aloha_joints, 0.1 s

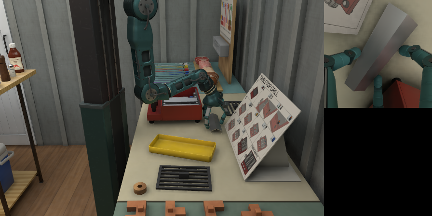R joints -43 -5 107 -19 -68 -149, 342 204 15, -1 0 -100, -97 -25 1, 75, tips 0 -44 152, 45 26 152, -36 21 153. Torso joints 792. Base. Camera 473 -1066 627, -27 88 -39, 96 28 -3
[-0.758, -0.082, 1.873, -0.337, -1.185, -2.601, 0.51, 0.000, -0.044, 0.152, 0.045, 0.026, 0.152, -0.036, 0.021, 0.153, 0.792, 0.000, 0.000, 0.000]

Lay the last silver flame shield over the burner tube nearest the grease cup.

[-0.759, -0.083, 1.877, -0.338, -1.187, -2.600, 0.28, 0.000, -0.031, 0.150, 0.028, 0.016, 0.150, -0.020, 0.012, 0.148, 0.792, 0.000, 0.000, 0.000]
